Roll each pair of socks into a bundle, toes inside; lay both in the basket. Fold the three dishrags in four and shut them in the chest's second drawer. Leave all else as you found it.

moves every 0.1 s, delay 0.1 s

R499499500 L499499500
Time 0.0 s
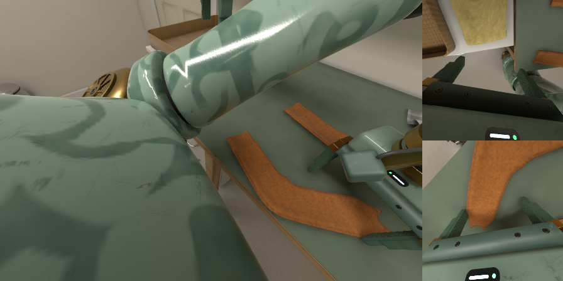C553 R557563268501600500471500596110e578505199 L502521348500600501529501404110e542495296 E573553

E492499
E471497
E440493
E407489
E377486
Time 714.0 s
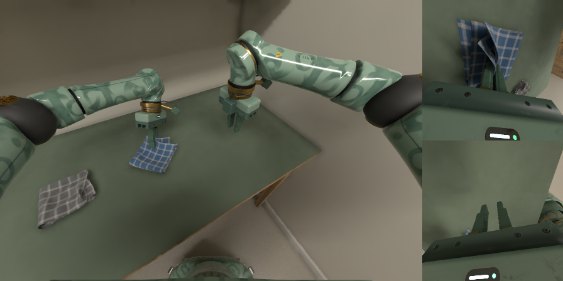C550 R520582336500600500562500422020e584533303 L447602332490586450476449417003e411542301 E500550

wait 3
L500499501500500500510
L500499502
L501499502
L501499502500499500505
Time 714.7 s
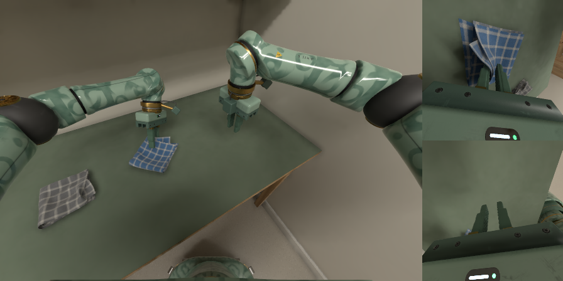C550 R520582336500600500562500422020e584533303 L448602332490586450476449417013e411542301 E500550

L501499502
L500499502500499500506
L500500502
L501500503500500501506
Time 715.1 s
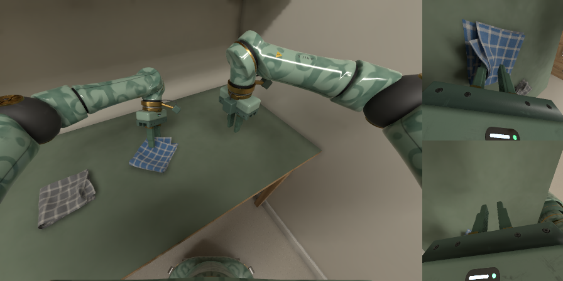C550 R520582336500600500562500422020e584533303 L448601333491586449477449417024e413542301 E500550

L501499503
L501499503500500500504
L500499503500499500500
L501499504501499500504
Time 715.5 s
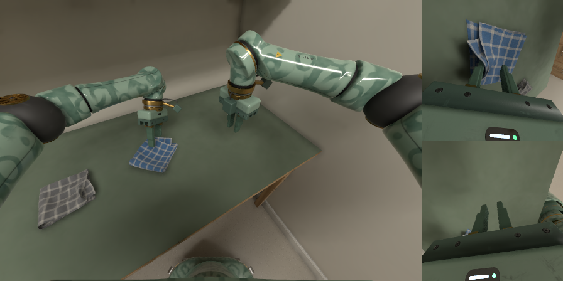C550 R520582336500600500562500422020e584533303 L448601335491586449477448417034e414542302 E500550

L501498506
L501499506501499500504
L501499505501499501500
L501499505502499501504
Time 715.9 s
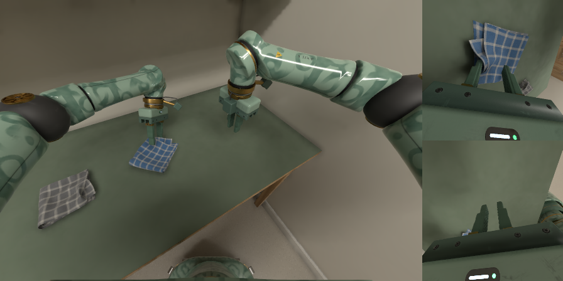C550 R520582336500600500562500422020e584533303 L448601337491586450479449416042e416542303 E500550

L501498506
L502499506501499500504
L502499505501499500500
L501499505
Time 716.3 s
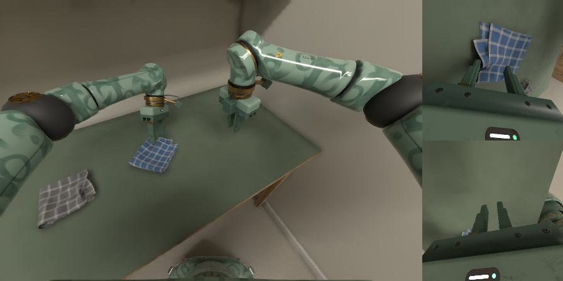C550 R520582336500600500562500422020e584533303 L449601340491587451480450415050e419542303 E500550

L500497506503499500500
L501495506504499500500
L501494505504499500500
L501495506504498500500
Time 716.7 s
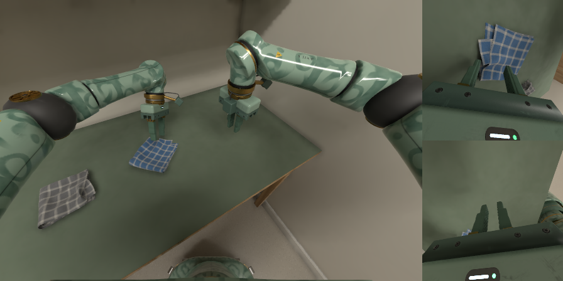C550 R520582336500600500562500422020e584533303 L450600342492589455481454413050e420542304 E500550

L501495506504498500500
L501494505505499500500
L501490500507499500500
L500485496510500499497
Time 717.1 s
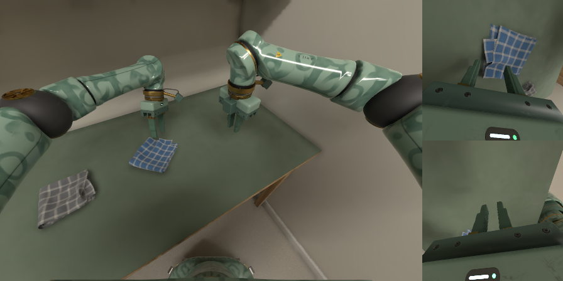C550 R520582336500600499562500422020e584533303 L450597345493592460483460410050e419540304 E500550

L499482493511500498500
L499482492511500498497
L500483493510500498500
L500484494510500498500
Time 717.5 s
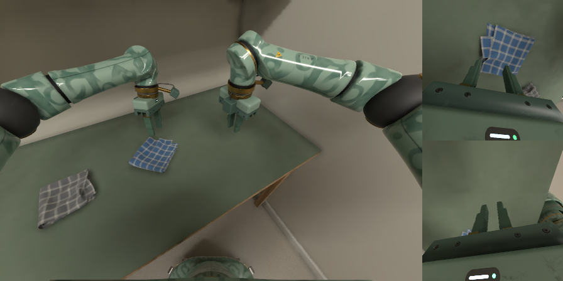C550 R520582336500600499562500422020e584533303 L450591342495597476482475405046e408537300 E500550

L500489496
L500495498502500499500
hold
L500500499
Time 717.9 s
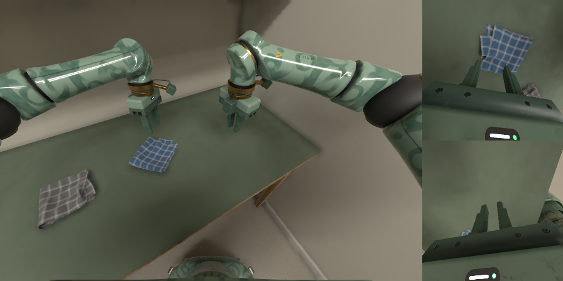C550 R520582336500600499562500422020e584533303 L450587341497598483482483403046e402535297 E500550

L500501498
L503508496497500501500
L506515494494500501500
L507519493493500501500
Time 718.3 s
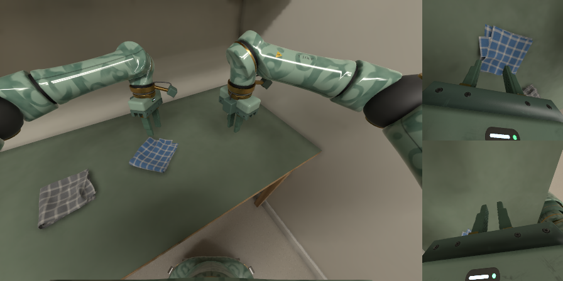C550 R520582336500600500562500422020e584533303 L451589340496598480482480404046e402536297 E500550

L506519492493499501500
L507519491493499501500
L506518492494500501500
L505515495496500501500
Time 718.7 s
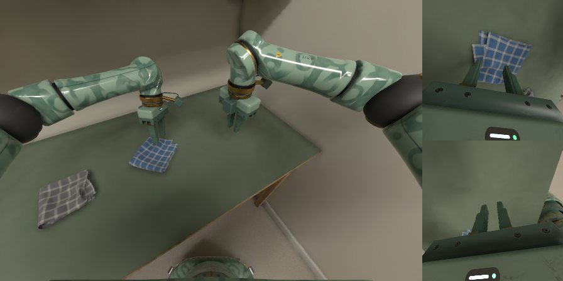C550 R520582336500600500562500422020e584533303 L453598337495595470483470406046e407539299 E500550

L501510498
L500507499
L500507499
L500507500
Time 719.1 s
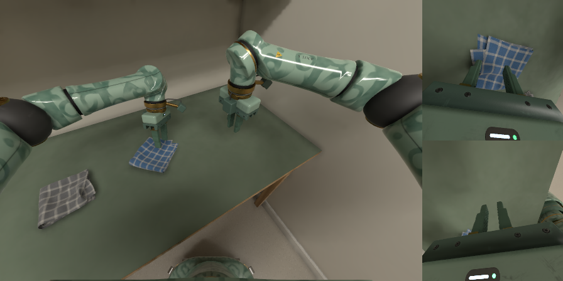C550 R520582336500600500562500422020e584533303 L454602336494594468484467407046e409542300 E500550

L500507500
hold
L500501499
hold
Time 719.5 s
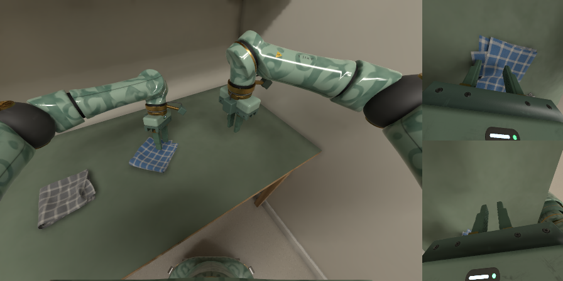C550 R520582336500600500562500422020e584533303 L454605336494594468484467407046e409544300 E500550

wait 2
L500500499
L500501499
hold
L500500499
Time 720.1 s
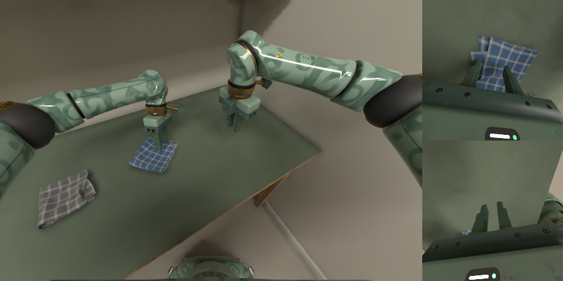C550 R520582336500600500562500422020e584533303 L454605336494594468484467407046e409544300 E500550

L500500499
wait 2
L501500499
L503500498
L504501498
L504500498
